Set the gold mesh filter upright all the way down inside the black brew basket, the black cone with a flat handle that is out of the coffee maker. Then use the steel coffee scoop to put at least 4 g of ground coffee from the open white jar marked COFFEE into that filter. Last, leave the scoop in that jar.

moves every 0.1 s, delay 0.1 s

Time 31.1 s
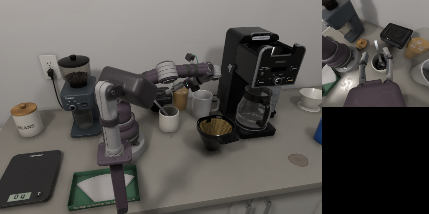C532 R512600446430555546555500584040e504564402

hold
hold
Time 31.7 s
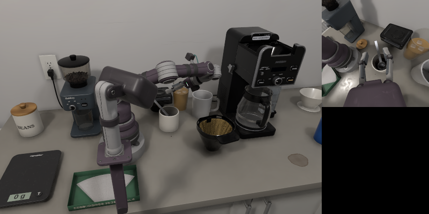C532 R512600446430555546555500584040e504564402

hold
hold
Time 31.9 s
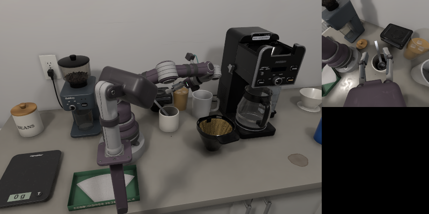C532 R512600446430555546555500584040e504564402

hold
hold
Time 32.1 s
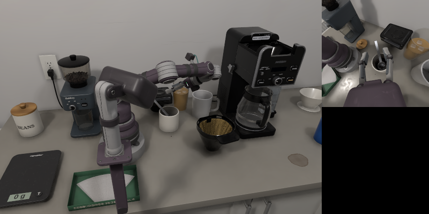C532 R512600446430555546555500584040e504564402

hold
hold
